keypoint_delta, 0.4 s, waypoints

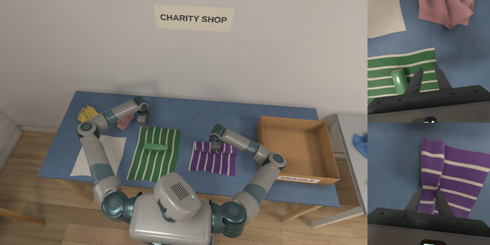R 183 1385 675, 2 99 12, -10 12 -99, 42. L -281 1342 820, 0 100 0, 11 0 99, 39. Base. Camera 2245, -1 85 53, 100 2 0

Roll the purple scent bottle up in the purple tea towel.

R498505472503472549504499565 L500500500 B500500500
